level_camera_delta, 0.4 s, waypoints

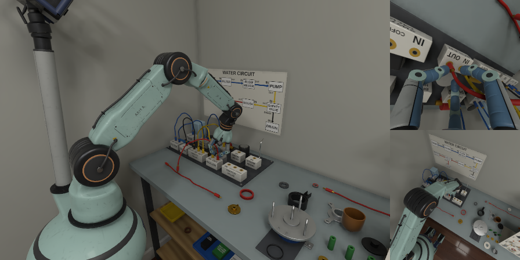R 88 502 921, -24 95 18, -64 -29 71, 24, tips 0 -21 146, 17 10 146, -17 10 146. Base. Camera 590, -2 38 93, 100 5 0

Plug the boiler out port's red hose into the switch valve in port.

R504483496500500500501t500500500i501500501m499500501
